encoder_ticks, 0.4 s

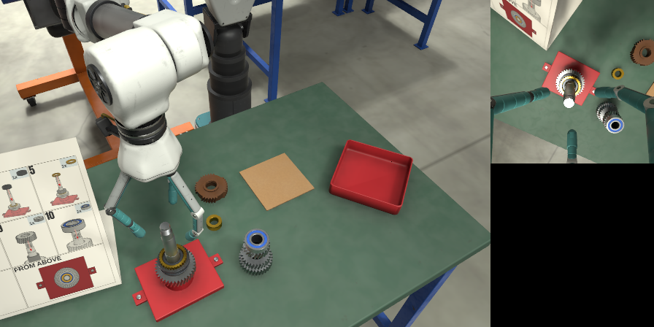R joints 113 41 -92 55 94 -103 -75, 725 -449 201, 0 0 -100, 1 100 0, 75, tips 0 -44 199, 38 22 199, -38 22 199. Torso joints 248. Base. Camera 1122 -508 765, -59 30 -75, 46 89 -1
3331,2518,1001,2674,3123,881,1192,75,0,-44,199,38,22,199,-38,22,199,248,0,0,2048

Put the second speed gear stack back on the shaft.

3350,2418,1002,2648,3148,864,1269,78,0,-45,199,39,23,199,-40,22,199,248,0,0,2048
